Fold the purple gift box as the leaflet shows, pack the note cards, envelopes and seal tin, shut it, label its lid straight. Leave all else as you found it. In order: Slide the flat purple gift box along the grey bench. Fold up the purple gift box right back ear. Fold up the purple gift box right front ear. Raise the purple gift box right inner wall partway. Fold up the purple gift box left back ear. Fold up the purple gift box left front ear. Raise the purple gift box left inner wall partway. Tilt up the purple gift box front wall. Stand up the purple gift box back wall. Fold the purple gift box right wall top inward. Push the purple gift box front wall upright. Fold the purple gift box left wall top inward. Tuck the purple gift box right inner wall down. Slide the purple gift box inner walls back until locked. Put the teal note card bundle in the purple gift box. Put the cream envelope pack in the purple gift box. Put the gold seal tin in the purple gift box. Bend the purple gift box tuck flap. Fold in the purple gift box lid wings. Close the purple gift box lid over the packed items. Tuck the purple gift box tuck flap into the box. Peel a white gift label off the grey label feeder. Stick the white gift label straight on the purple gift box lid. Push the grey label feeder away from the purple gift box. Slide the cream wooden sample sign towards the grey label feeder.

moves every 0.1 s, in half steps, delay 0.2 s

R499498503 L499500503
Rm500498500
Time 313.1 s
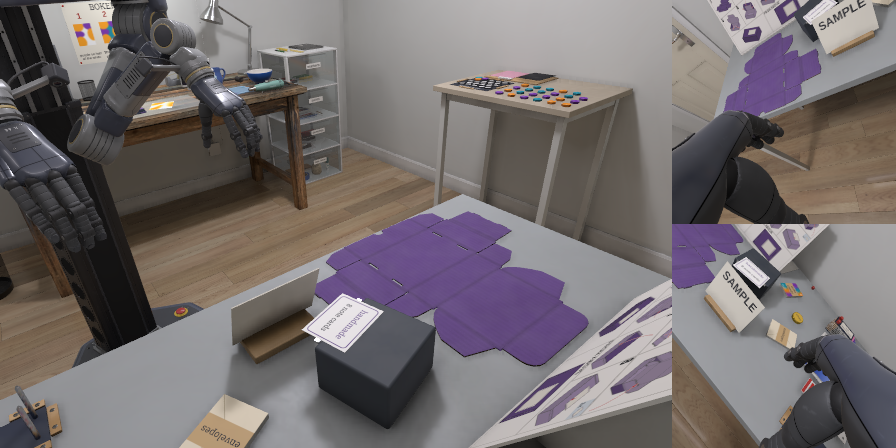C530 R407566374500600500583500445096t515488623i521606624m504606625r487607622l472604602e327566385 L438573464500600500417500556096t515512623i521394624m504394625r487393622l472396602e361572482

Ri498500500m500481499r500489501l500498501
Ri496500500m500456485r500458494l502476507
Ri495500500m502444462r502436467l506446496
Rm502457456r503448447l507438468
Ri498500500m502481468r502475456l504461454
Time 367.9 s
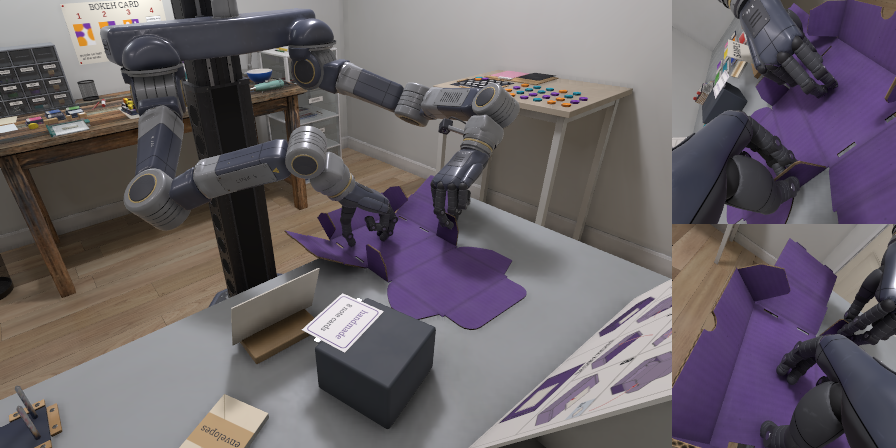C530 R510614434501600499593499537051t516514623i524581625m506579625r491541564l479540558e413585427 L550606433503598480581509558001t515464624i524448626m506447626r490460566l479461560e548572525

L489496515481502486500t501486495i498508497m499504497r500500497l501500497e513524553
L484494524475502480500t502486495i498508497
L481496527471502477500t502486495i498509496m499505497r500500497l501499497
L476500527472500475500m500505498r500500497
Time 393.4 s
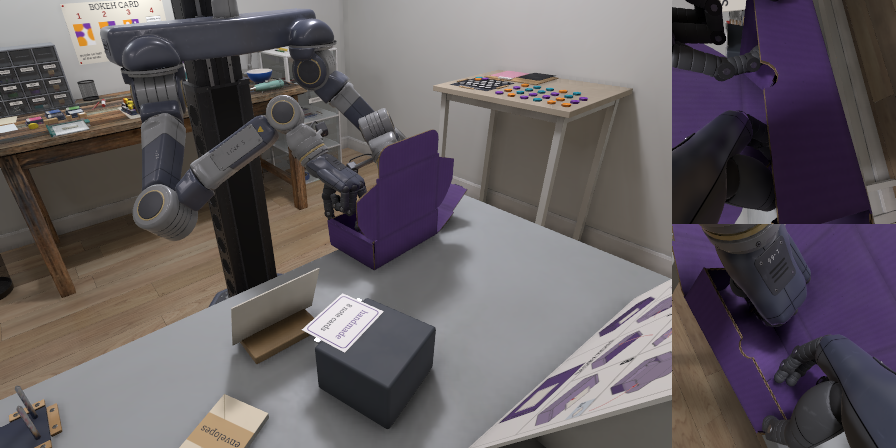C530 R499605435498598481593495463037t515521624i523570625m506576625r490540564l479539558e411595433 L536613443559575472539503592000t517457622i523443624m509446624r490457556l478458551e534606548

R491502493501490502500t498488500i500510500m500508501
R489502494501490502500t498495500i500501500m499503501
R490502496502490499500t499490499i500508500m499512500
R492502497502492499500t500499500i500501500m499505500
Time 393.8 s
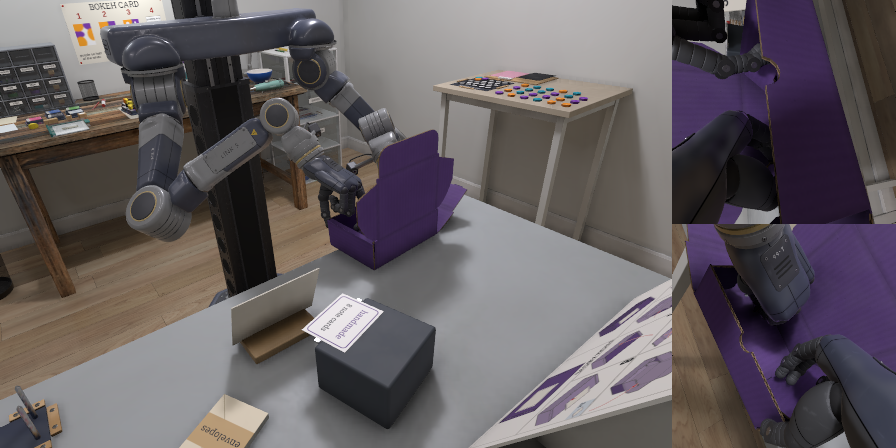C530 R498605435500598482596495471052t515513625i524580625m507580625r490540566l479539559e408595432 L536613443559575472539503592000t517457622i523443624m509446624r490457556l478458551e534606548

R493502492503486501500t500497500i500505500m499509500
R495504489503474503500m499504500
R497504486505468502500i500504500m499504500
R498504484507464501500t500502500i500499500
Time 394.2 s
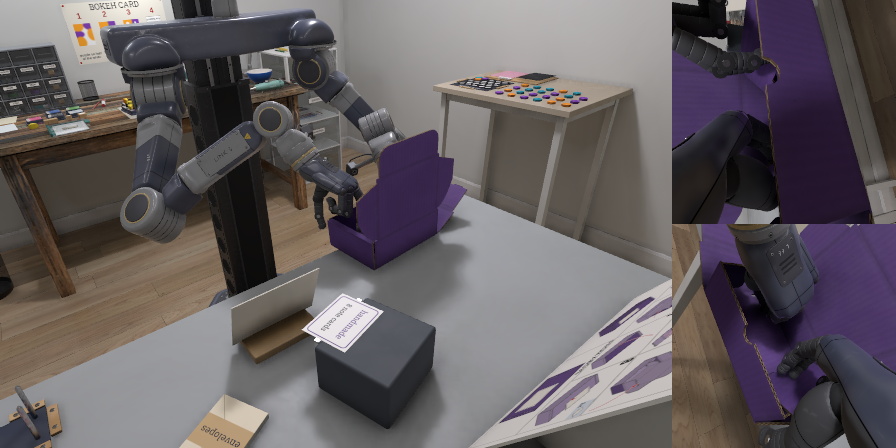C530 R497606434501599483597495478061t515509624i524583625m506587625r490540566l479539559e405596433 L536613443559575472539503592000t517457622i523443624m509446624r490457556l478458551e534606548

R500504485507464501500m500496500
R503506486506466504500i500499500m500498500
R505506487507466506500t501507500i500498500m500496500r500501499l500500499
R509506490507466506500r500501498
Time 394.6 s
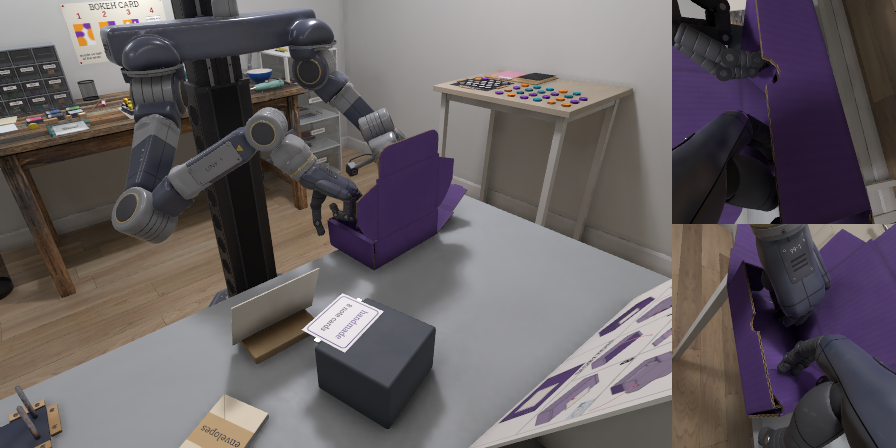C530 R497607432504599488600497504064t515509624i524584626m506591625r490540566l479539559e402595432 L536613443559575472539503592000t517457622i523444624m509446624r490457556l478458551e534606548

R510504492506468504500r500500497l500501498
R510506492506472504500r500500498e519478488
R509506494504476505500r500500498
R507506495504480505500l501500499
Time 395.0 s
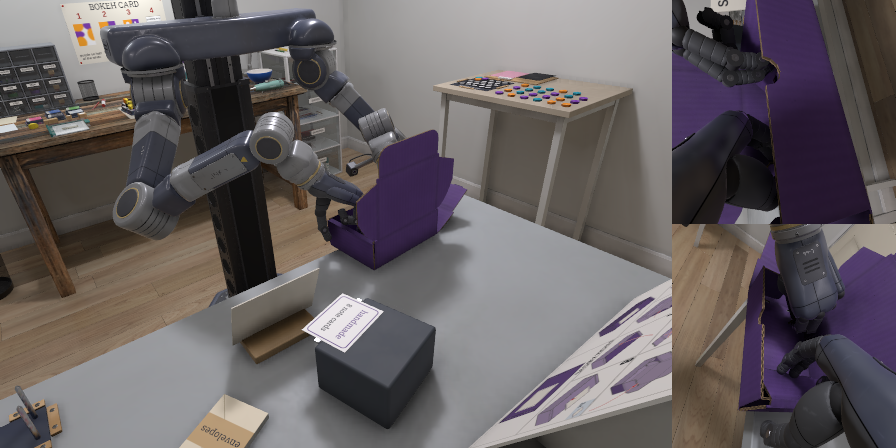C530 R499608429502600495595500532055t516516624i524583626m506588625r490540564l478539558e406590429 L536613443559575472539503592000t517457622i523443624m509446624r490457556l478458551e534606548

R507504497504480505500t500505499i500495499m500495500
R507504497502480504500i500495500m500495500
R506506500497480503500t500505500i500495500m500495500
R504506498492480501500t500504500i500495500m500496500
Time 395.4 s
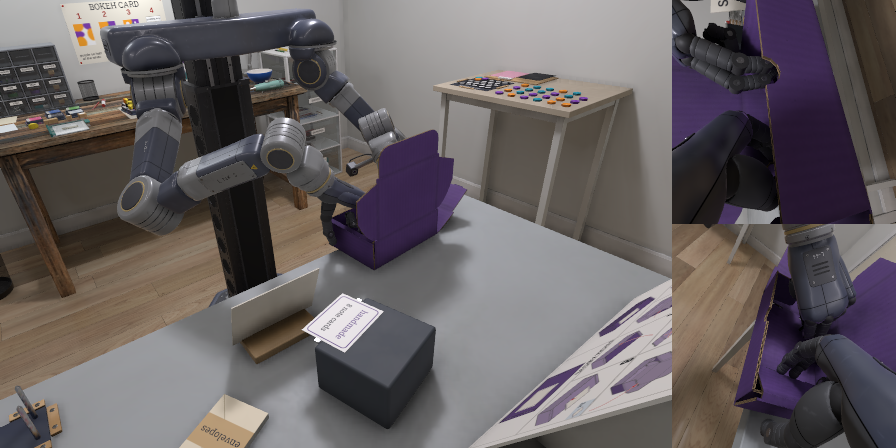C530 R500609428500600498589501545053t516517624i524582625m506587625r490540563l479540557e409587428 L536613443559575472539503592000t517457622i523443624m509446624r490457556l478458551e534606548

R503504501484482498500t500504500m500496500
R502504504475486493500t500504500i500496500m500496500
R502504504472490490500i500496500m500496500
R502504504477492490500t500504500i500496500
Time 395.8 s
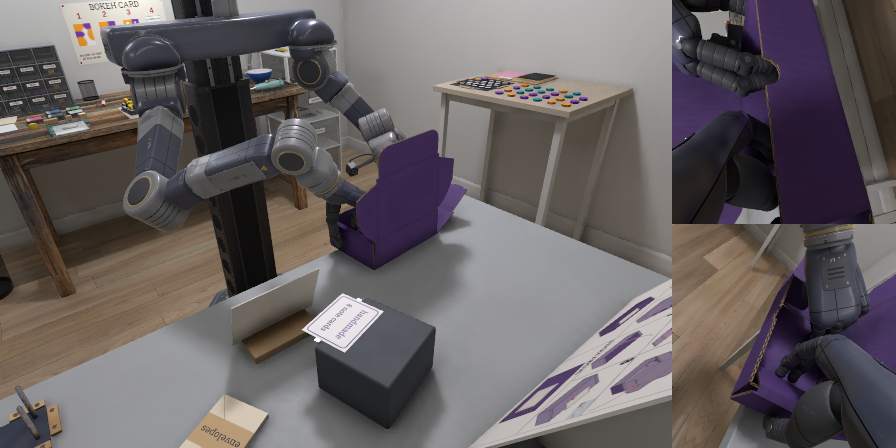C530 R501610428501599489581506559041t516523624i524576625m506580625r490540562l479540556e412586427 L536613443559575472539503592000t517457622i523443624m509446624r490457556l478458551e534606548

R501502502485494495500t500506499i499495500m500496500
Rt500509498m500496499
Rt500510497i499495499m500496499
Rt499511497i500494499m500496499r500501499l500500499
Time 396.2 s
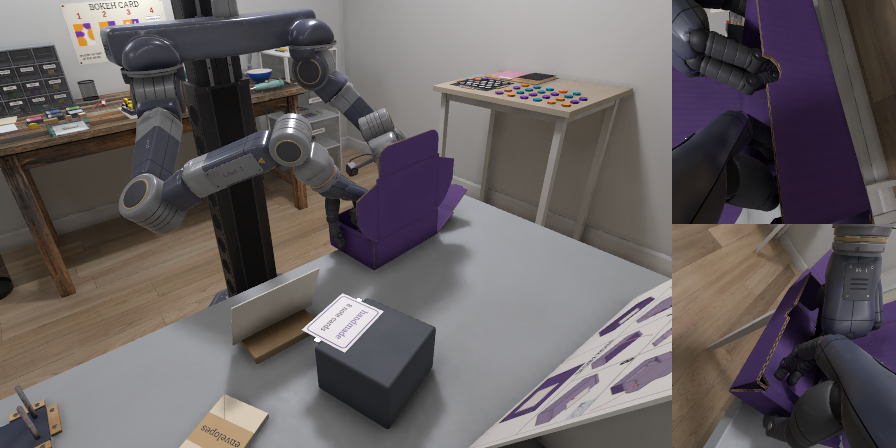C530 R502610428507597475578510562037t516523624i524573625m506576625r490540562l479540556e410587428 L536613443560575472539503592000t517457622i523443624m509446624r490457556l478458551e534606548

Rt499512498i500493499
Rt499512498m500497500
R501500502t499514497i499494499m500497500r499500499
R500500500t500516496i499493499m500496500
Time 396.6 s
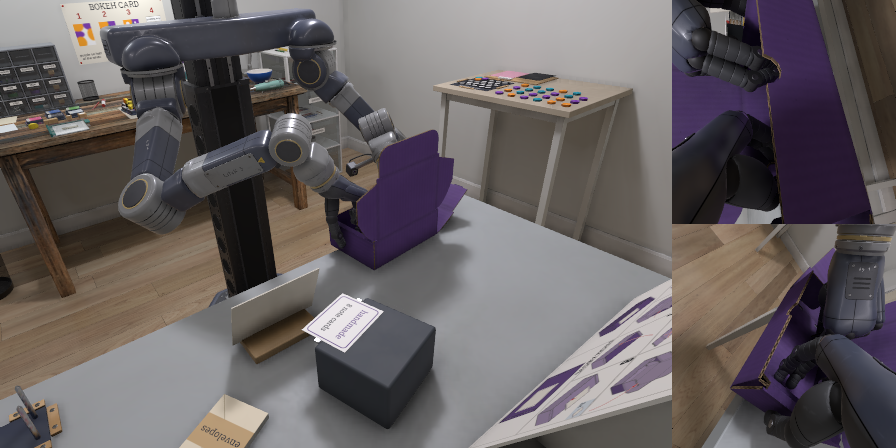C530 R501610427507597475578511562030t516526623i524571625m506572624r490541562l479540556e410587428 L536613443560575472539503592000t517457622i523444624m509446624r490457556l478458551e534606548

R500500500t500517495i499492498m500496499l500500499
R500500500501500497500t500517495i499492498m500496499r500500499
R500500500502500495500t500517495i499492498m500496499l500501499
R498498501504500494500t500517495i499492498r500501499
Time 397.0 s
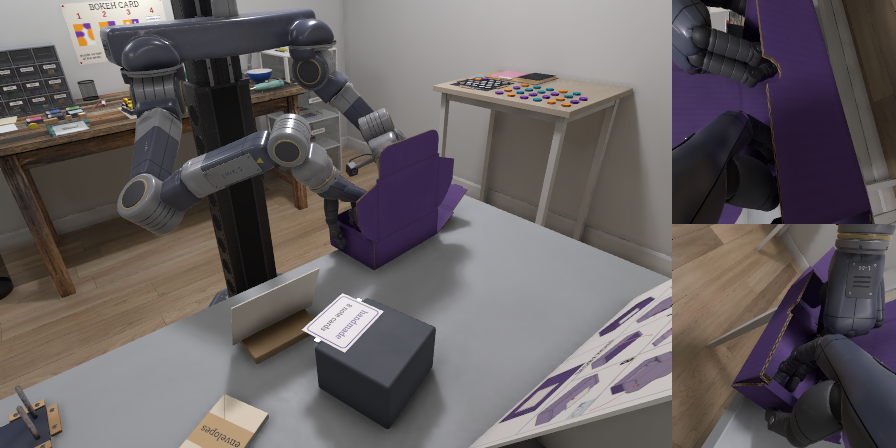C530 R501610427507597475578511562022t517530623i523567625m506567623r490541561l478540555e409587428 L536613443560575472539503592000t517457622i523444624m509446624r490457556l478458551e534606548

R498498501506500493500t500517494i499492498m500497499r500501499
R498498501508500493500t500518494i499491498m500496499l501500499
R499498498508500493500m500495499r500500499
R500498500506500493500t500517494i499491498m500495499
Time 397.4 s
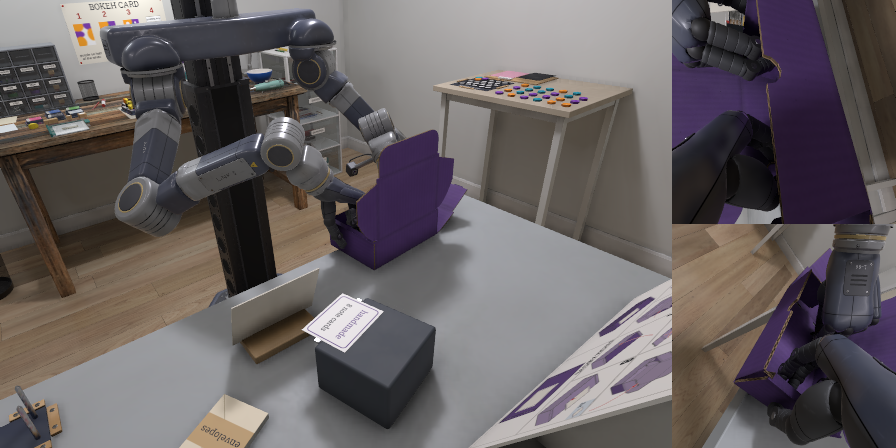C530 R500610426510597477578506562015t516534622i523564624m506564623r490542560l478541554e407589428 L536613443560575472539503592000t517457622i523444624m509446624r490457556l478458551e534606548

R501498502504500494500t500518493i499490497m500493498
R501498502t500519493i499489497m500493497r500501499l500500499
Rt501521492i499488496m500492497
Rt501522491i499487496m500491496r500501499
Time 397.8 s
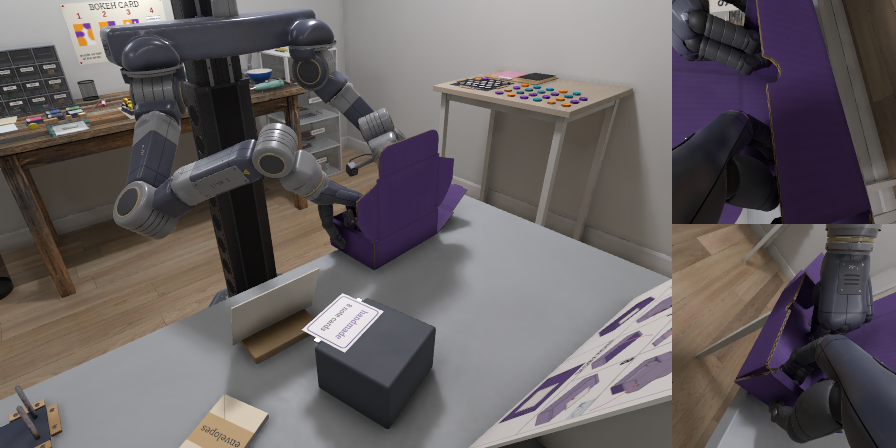C530 R499610426515597481579500562010t516537622i523562624m506562623r490541559l479541553e405591429 L536613443560575472539503592000t517457622i523444624m509446624r490457556l478458551e534606548

Rt501523490i498486495m499490496r500500499l500501499
Rt501524489i498485495m499489495
Rt501525489r500500499
Rt502526488i498485495m500489495
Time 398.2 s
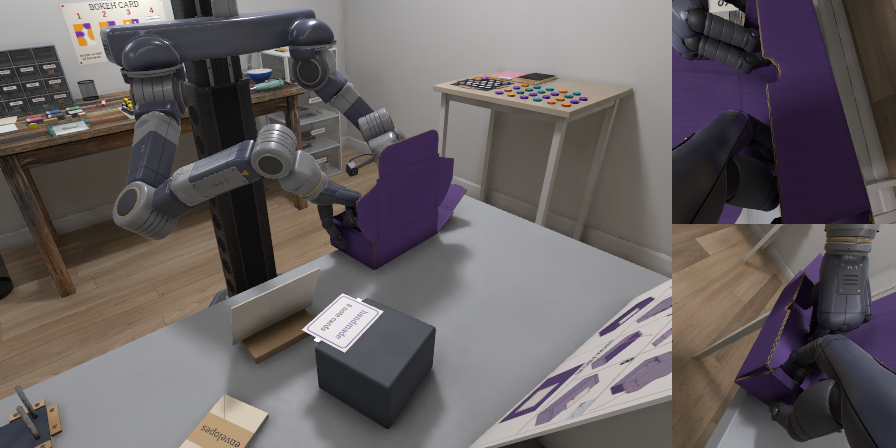C530 R499610426515597481579500562009t516538622i523561625m506562623r490542558l478541552e405591429 L536613443560575472539503592000t517457622i523443624m509446624r490457556l478458551e534606548

Rt502527487i498485494m500488495
R501498502499500498500t502528487i498484494r500501499
R501498502500500496500t502529486m499487494l500500499
R498498501500500494500e490504502
R499498503500500494500e490504502
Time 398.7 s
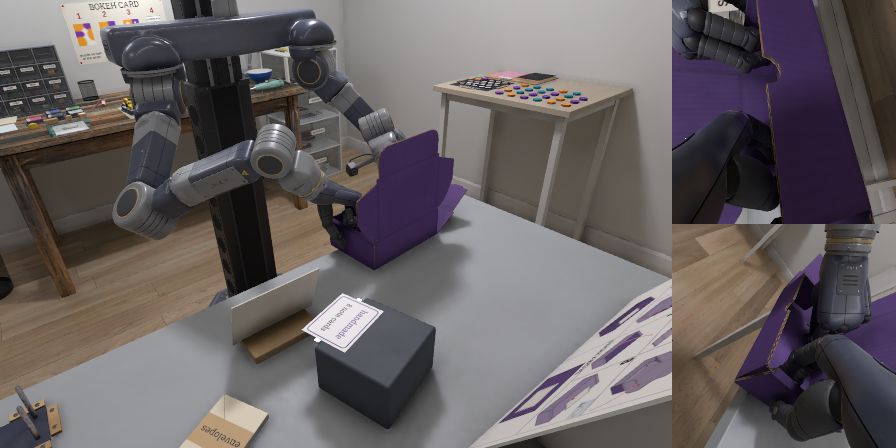C530 R499610425516597481579499562006t516539622i524560625m506560623r490543557l478542552e404592430 L536613443560575472539503592000t517457622i523444624m509446624r490457556l478458551e534606548

R501496502500500494500e494504502
hold
hold
R505502502505500513500
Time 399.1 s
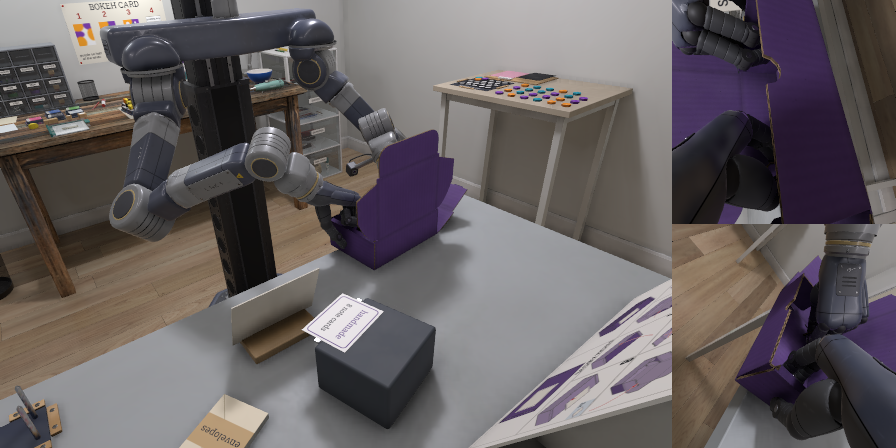C530 R499610425520596480578497562005t516540622i524559625m505560623r490543556l478541551e402593430 L536613443560575472539503592000t517457622i523444624m509446624r490457556l478458551e534606548

R508506503510500524500t501521490i497488495m500490494r499500499
R510510504512500525500t500517493i497490497m500492496
R510514504512500523500t500515494i498492497m501494497
R508520503509500518500t500514495i499494498m501496499
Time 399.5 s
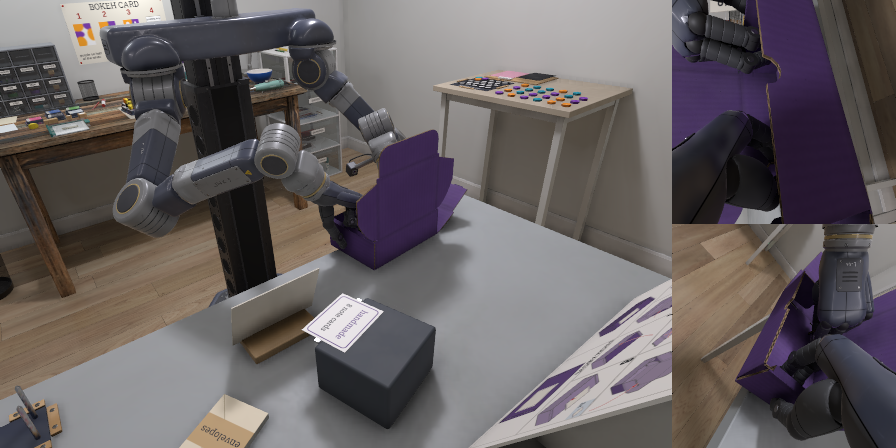C530 R499611425507599486578503562005t516539622i523559624m505559622r490543556l478541551e408587428 L536613443560575472539503592000t517457622i523443624m509446624r490457556l478458551e534606548

R505526502509500511500t500514495i500495498m500498500
R503528503510500509500t502515494i499495498m500500501
R503532501510502509500i499496499m500501501
R502536499508502510500t502515495i499497499
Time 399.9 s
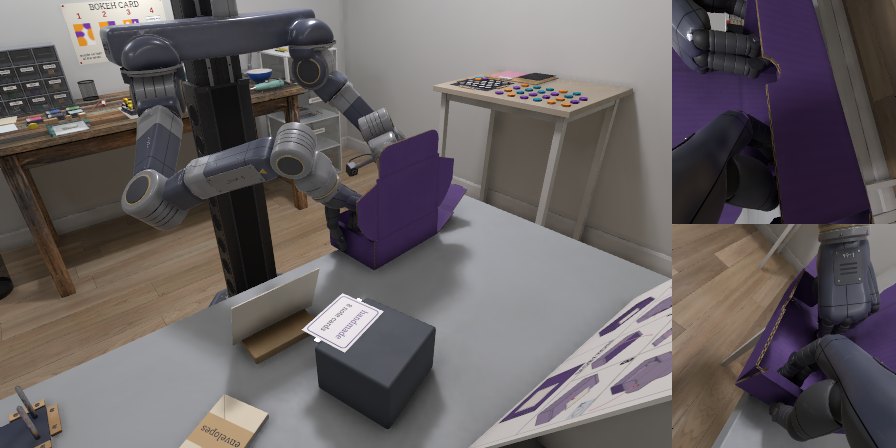C530 R500611426500600491578506562006t515536623i523557624m506558622r489543554l478542551e412585427 L536613443560575472539503592000t517457622i523443624m509446624r490457556l478458551e534606548

R502538499507502508500r500500502
hold
hold
Ri500499500m500501500
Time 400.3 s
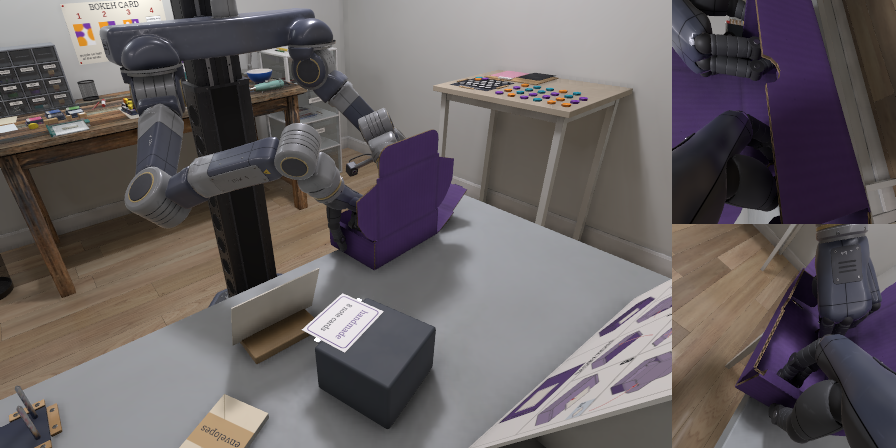C530 R500612426497600492578507562008t514534624i522555623m506558622r490543552l478542551e414584427 L536613443560575472539503592000t517457622i523444624m509446624r490457556l478458551e534606548

Rt502516495
R499536498
R499538498
R499542498
R499544498
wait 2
R497546497t503524491i499496498m500497499
R497550497t503527489i499495497m500495498
Ri499495498
R497552497
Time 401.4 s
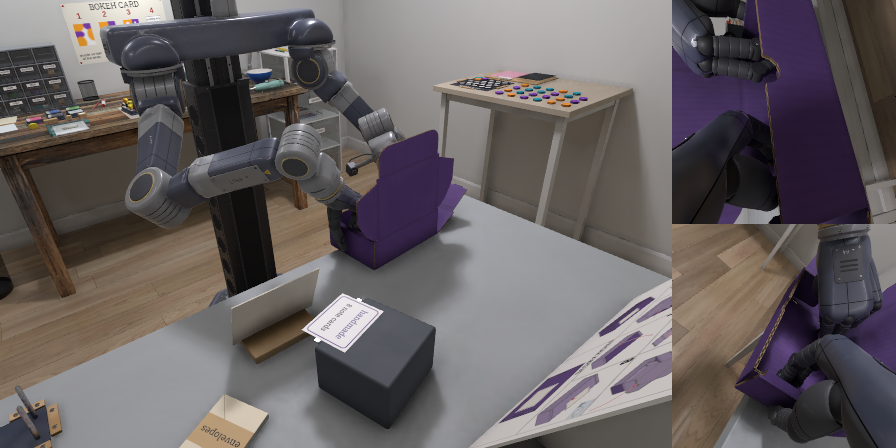C530 R501612426498600491578507562009t515533624i522554623m506559622r490542551l478542551e414584427 L536613443560575472539503592000t517457622i523444624m509446624r490457556l478458551e534606548

Rt503527489
hold
hold
R498542494513500505500t504534484i499492496m499496498 L496508500507496506500t503472485i497514495m496514492
R497534493513496505500t505535483i499491496 L495502498509494511500t502478489i498510496m497512494
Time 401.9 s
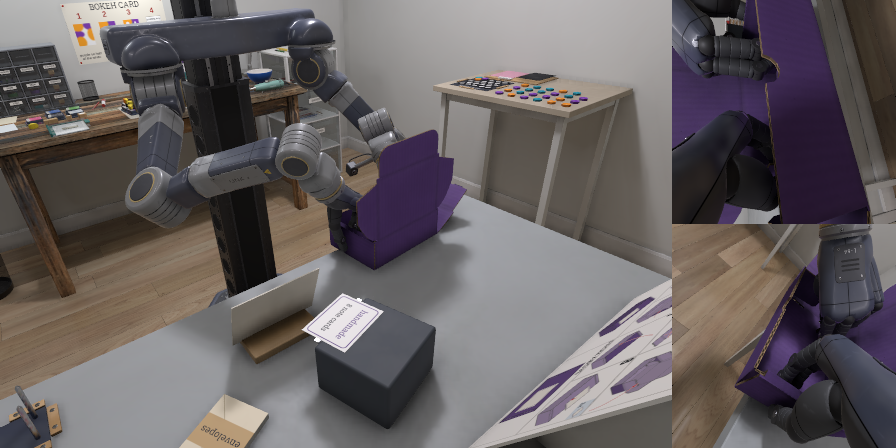C530 R501612426498600491578508562006t515533624i522554623m506555621r490542551l478542551e414584427 L536613443560575472539503592000t517457622i523444624m509446624r490457556l478458551e534606548

R497526493512496504500t505535483 L494498496508494510500t501492497i499503499m498504498
R498520490512496502500m500496498 L492496497507496506500t500501500i501499500m500499500
R499518492 L491498495504498505500t500502500i501497500m500498500
L493502494t500503500i501496500m501497500
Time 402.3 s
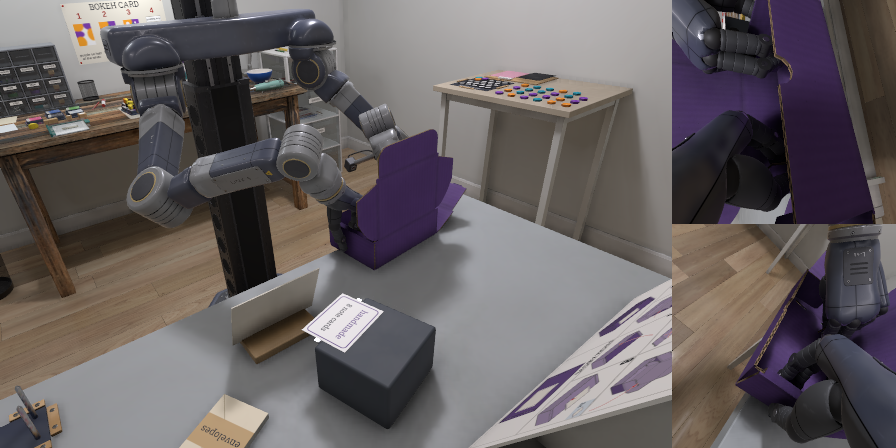C530 R500612426498600493574507566005t516535623i522555623m505555621r490543552l478542551e415584427 L535612443557580479535500594000t517458623i523443624m508445625r490457556l478458551e535604544

L496502495t501502500i500495500m501496500
L496500495t501502500
L496490495t500507500i500489501m500492500r500502504l500501504e509488494
L495476498t499508501i500488502m499493501r500501504l500501503
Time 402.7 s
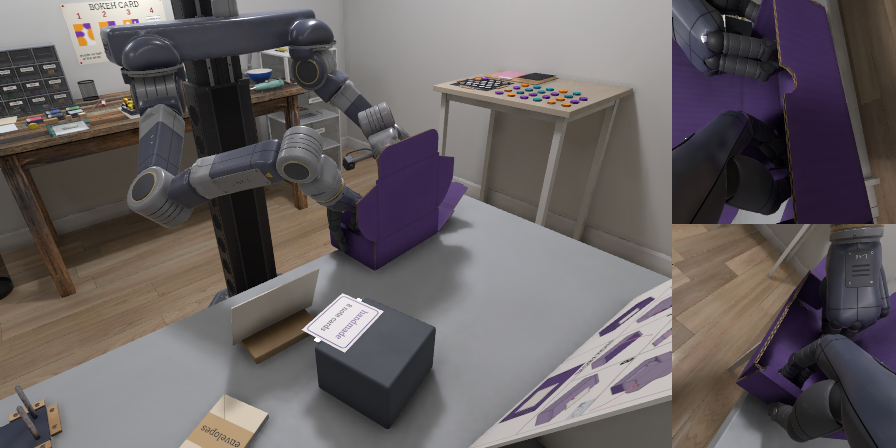C530 R501612425498600493574506567005t516535623i523555623m506555621r490543552l478542551e415584427 L534612442555581479534500594006t517462623i523440624m509441625r490457556l478458551e535603542

L494456500t498508501i500490502r500502507l501502506
L494442502t499508501i500495501m498496501l500501503
L499440507500502504500t499511501i500494500m498491500r500500504l500500503
L505448513501504513500i500497500r500500502l500500502
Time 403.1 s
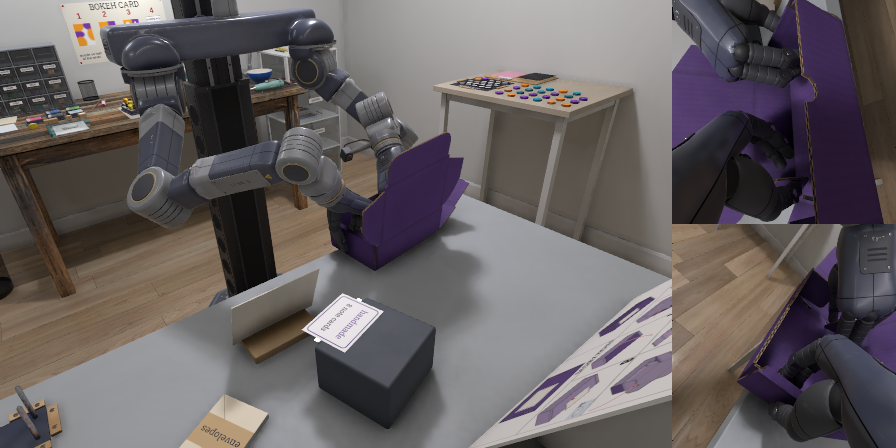C530 R500612425498600494575505566005t516536623i523556623m506556621r490543552l478542551e415584427 L533605442555581479535500594024t516470624i523429626m508435625r490459561l478460556e538600540

L515460522501506523500r500500502
L521470530500508532500r500500502
L525476535500508537500r500500502l501500501
L526478537501508539500
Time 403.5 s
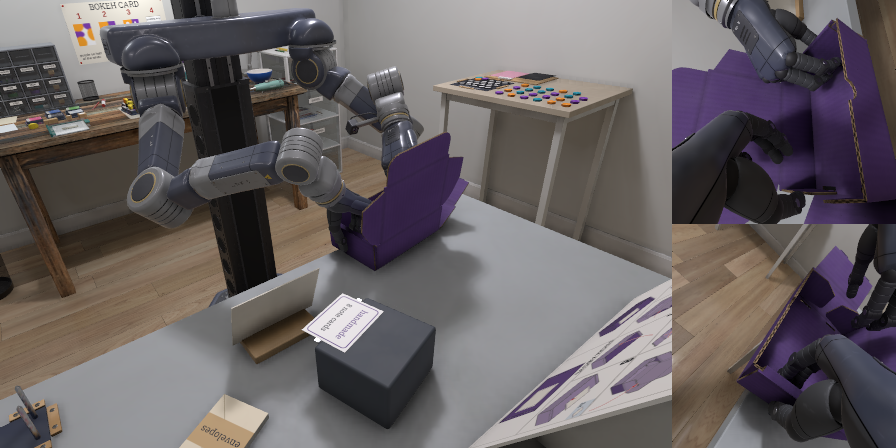C530 R500612425498600495575505566005t516536623i523556623m506556621r490543552l478542551e415584427 L535594445544587478538505593039t515480625i523425626m507426625r490459565l478460558e541595539

L527478534501510539500
L525478535500510537500
L525478535500510537500
L524478533501510539500
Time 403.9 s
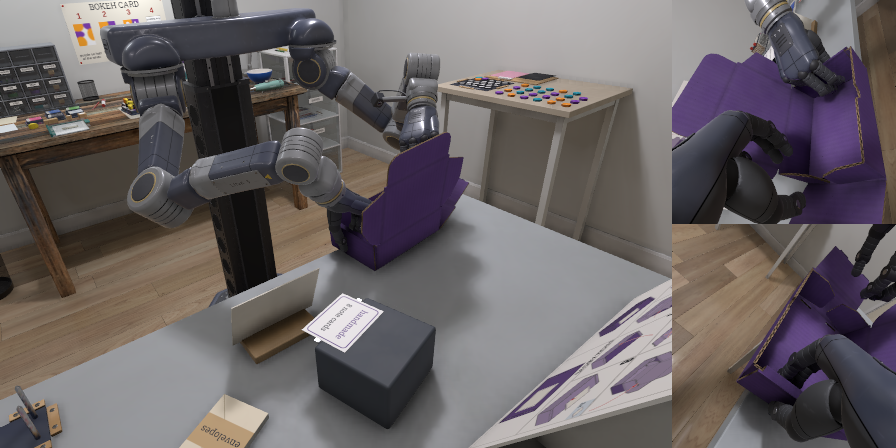C530 R500612425498600495575505566005t516536623i523556623m506556621r490543552l478542551e415584427 L540589454513596475541518589040t515480625i523425626m507426625r490459566l479460559e543595546

L526480533501510539500
L527484534500510537500e507492512
L530490537500508532500
L538498541498506527500
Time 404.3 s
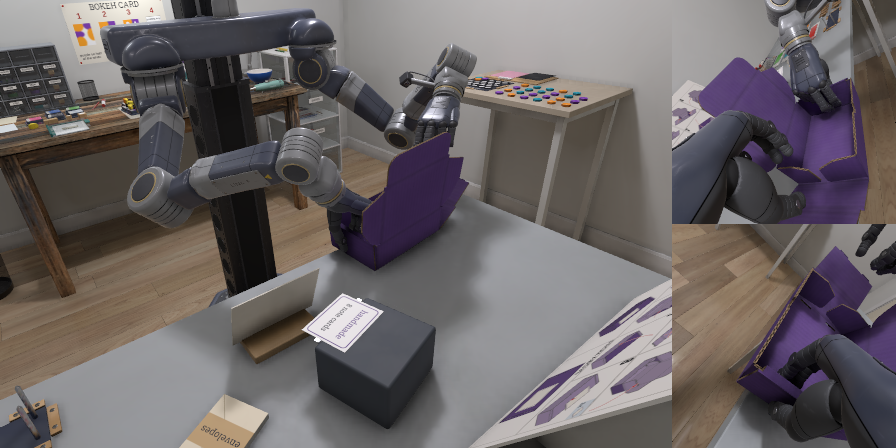C530 R500612425498600495575505566005t516536623i523556623m506556621r490543552l478542551e415584427 L544584462483595475541530586040t515480625i523425626m507426625r490459566l479460559e544594548

L552514548495500513500
L563528554492494501500
L567534559492492497500
L564534556492494497500
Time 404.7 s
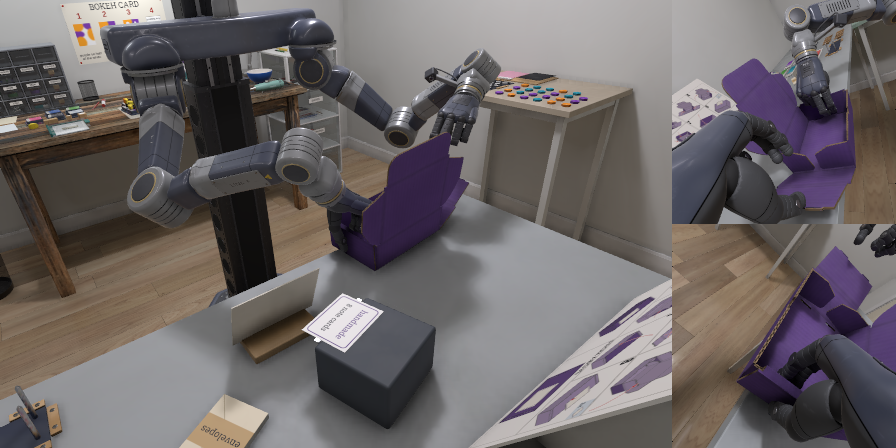C530 R500612425498600495575505566005t516536623i523556623m506556621r490543552l478542551e415584427 L553586471472592472538537584040t515480625i523425626m507426625r490459566l479460559e543595551

L540522534495496498500
L513508510
hold
hold
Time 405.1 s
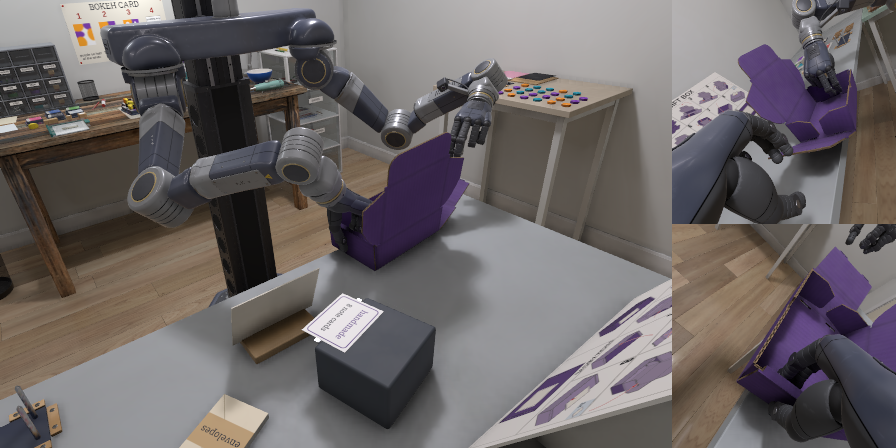C530 R500612425498600495575505566005t516536623i523556623m506556621r490543552l478542551e415584427 L564591480474590466536541584040t515480625i523425626m507426625r490459566l479460559e541598558

hold
hold
L499498498
hold
L497498499
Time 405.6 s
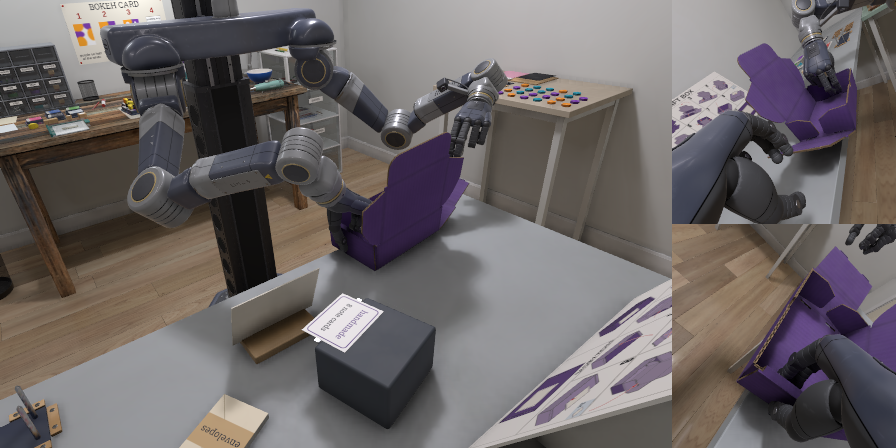C530 R500612425498600495575505566005t516536623i523556623m506556621r490543552l478542551e415584427 L564591480474591467536541584040t515480625i523425626m507426625r490459566l479460559e541598558

hold
hold
hold
L501536497495500504500e488516507
L503570497491500506500
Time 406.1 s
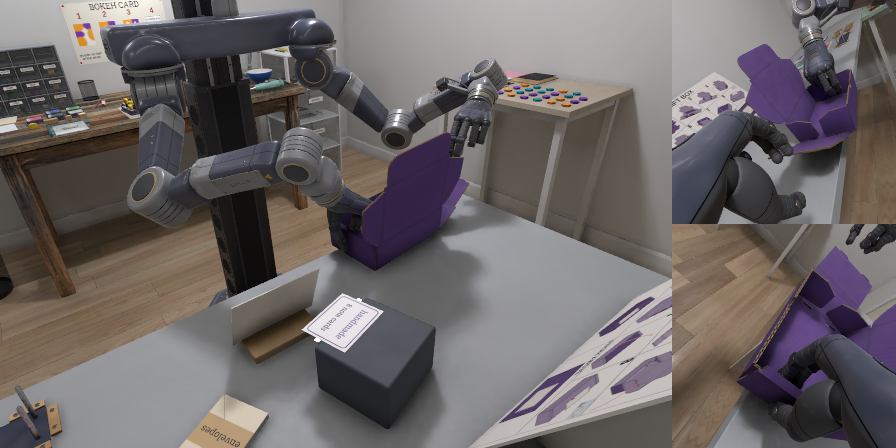C530 R500612425498600495575505566005t516536623i523556623m506556621r490543552l478542551e415584427 L563591480474591467536541584040t515480625i523425626m507426625r490459566l479460559e541598558

L503584497490498508500
L500578494490498508500
L488554486493498505500
L473524476496500502500t500501500m500499500
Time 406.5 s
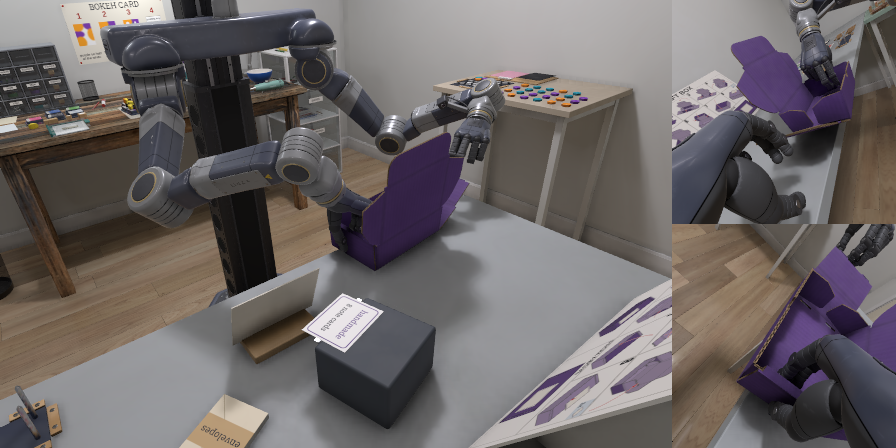C530 R500612425498600495575505566005t516536623i523556623m506556621r490543552l478542551e415584427 L564605479470587461533548581040t515480625i523425626m507426625r490459566l479460559e534606559

L467496472
L466476470t500502500i500498500m500498500
L467466472499502498500
L470464473499504498500i500499500
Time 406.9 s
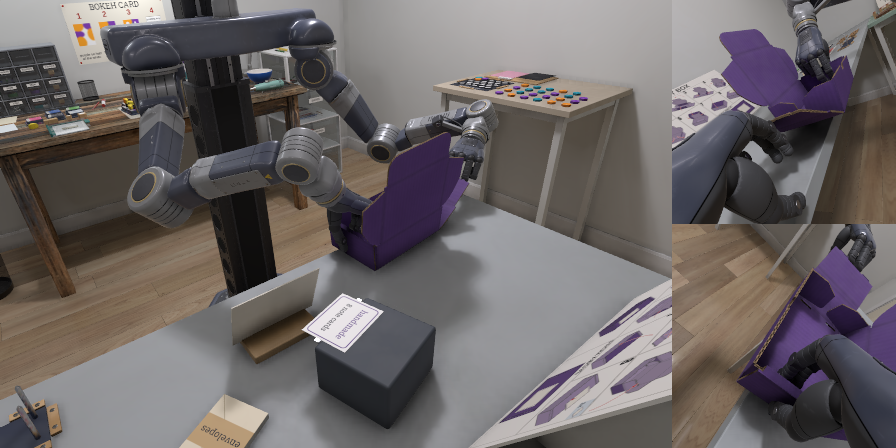C530 R500612425498600495575505566005t516536623i523556623m506556621r490543552l478542551e415584427 L559609475469586459532550580041t515481625i523425626m507425625r490459566l479460559e531609557

L466458469499506498500e517486489
L462456464499508498500m499499500
L462464464498510496500
L463476468498510496500
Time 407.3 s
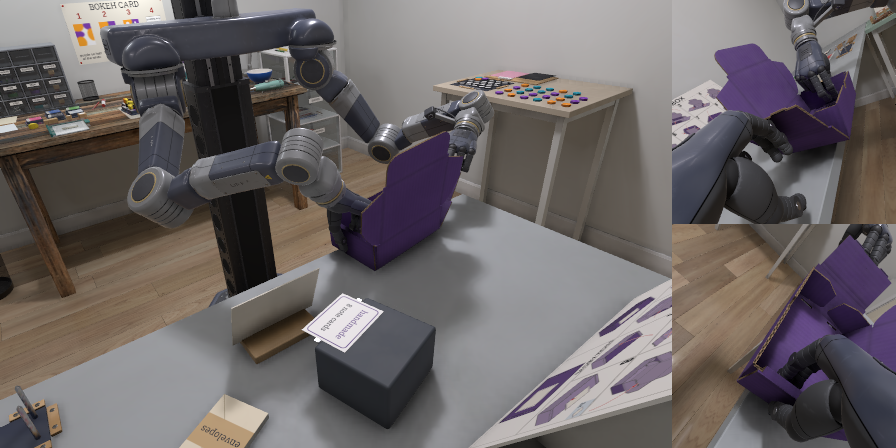C530 R500612425498600495575505566005t516536623i523556623m506556621r490543553l478542551e415584427 L552601469469586459535550579043t515482625i523424626m507424625r490459566l479460559e533607555

L468486470499508498500
L472492473497508499500
L476496477498510496500m501499500
L481498480500510496500t500501500i501498500
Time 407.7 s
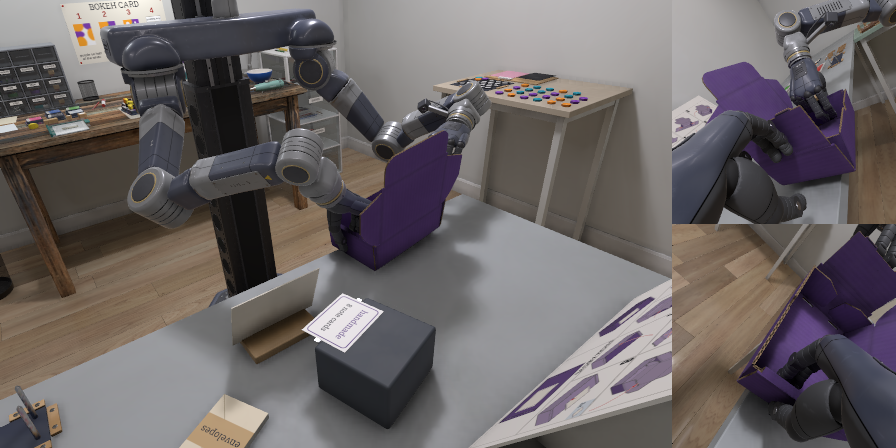C530 R500612425498600495575505566005t516536623i523556623m506556620r490543553l478542551e415584427 L544595461468586461542550576043t515482625i523424626m506424625r490459566l479460559e535605550

L481500480500510496500
L481502480500512494500i501497500
L482506482501512493500i501494500
L480512482503512490500
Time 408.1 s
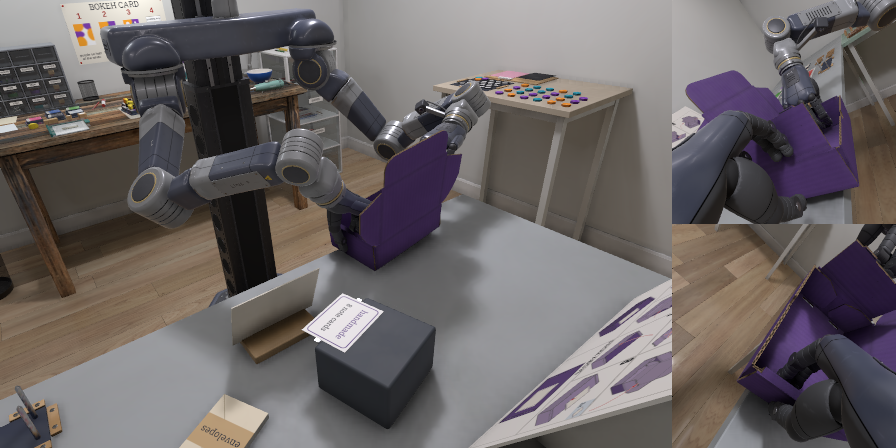C530 R500612425498600496575505566005t516536623i523556623m506556620r490543553l478542551e415584427 L540595456468587463549549572042t515483625i523428625m506423625r490459566l479460559e537602546

L478516483504510490500i501490501
L478516483504510490500i501489502m500499501
R498518501503500503500 L484516487507508486500i501490502
L490518491509506485500
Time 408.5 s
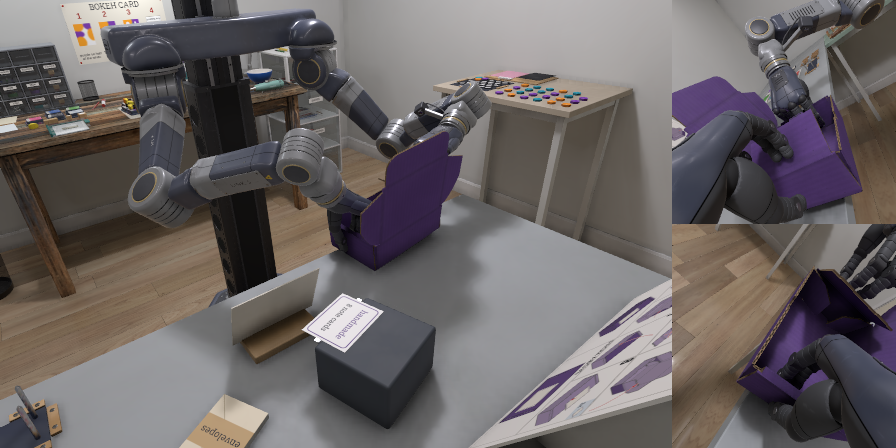C530 R500612425498600495575505566005t516535623i523555623m506555620r490543554l478542551e415584427 L537596454471589466557545569042t515483625i523427624m506423625r490459566l479460559e537601543

L493516494509504485500i500502500
L496514495510504487500i499504499m500497500
L503506503508502493500m500497500
L512500508507498497500t500501500i500502500
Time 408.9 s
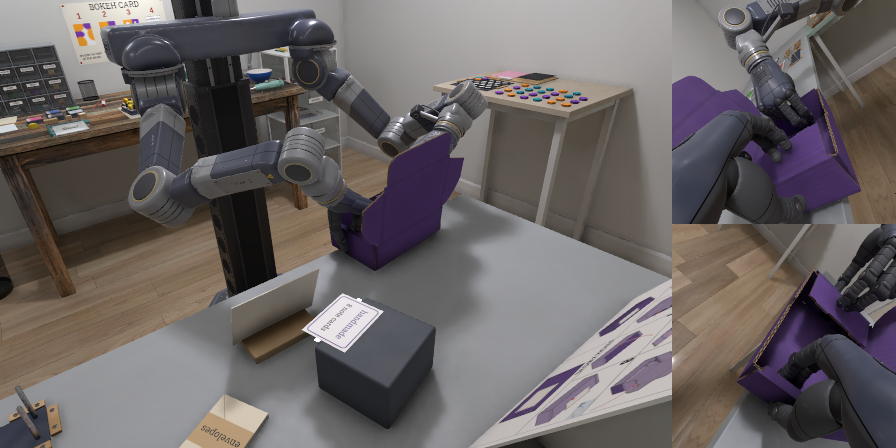C530 R501612425497600494574506567005t516535623i523555623m506555620r490543554l478542551e415583427 L535599452479594474565534568046t515483625i524419626m506424625r490459566l479460559e539598540

L516494513508496499500i500501500e514484507
L519494514508496499500
L523496514509496496500
L526498515510498492500m500502500
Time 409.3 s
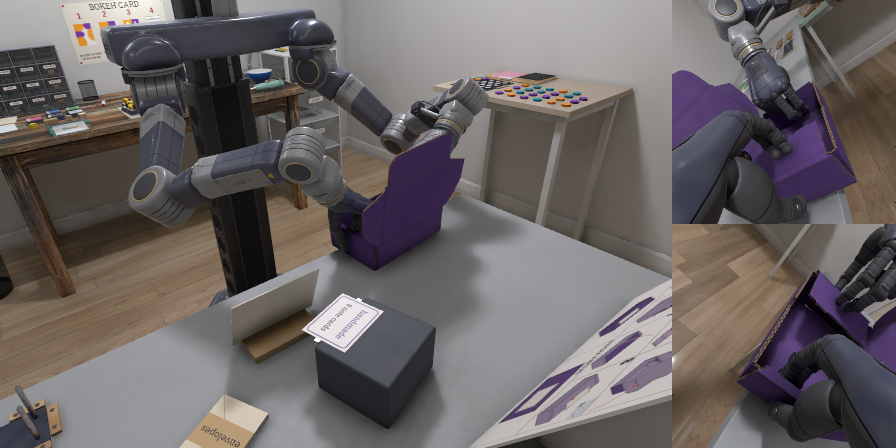C530 R501612425497600494574506567005t516535623i523555623m506555620r490543554l478542551e416583427 L537598454482596479565528570047t515484625i524422625m507420625r490459566l479460559e542595541

L525498518510498492500
L521500515510498492500
L511508506i500502500
L499516498503500497500
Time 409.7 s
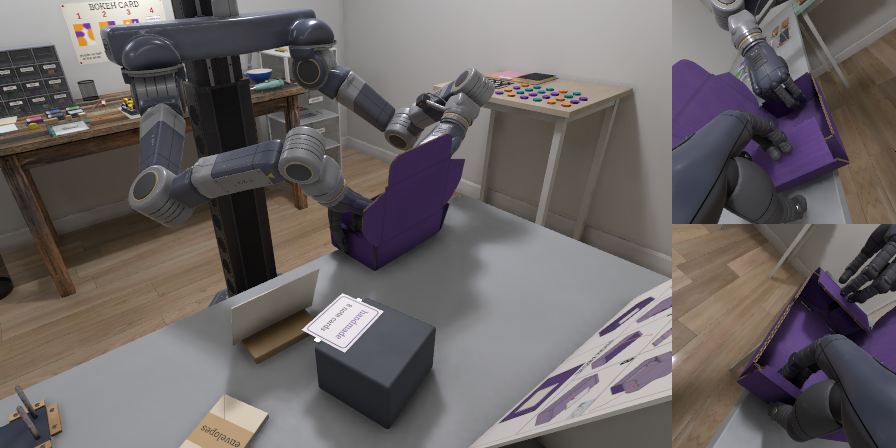C530 R501612425497600494574506567005t516535623i523555623m506555620r490543554l478542551e416583427 L542598457486598484565522573047t515484625i524422625m506422625r490459566l479460559e543593542

L493520492
L490520491
L491520495i500499501
L494524496
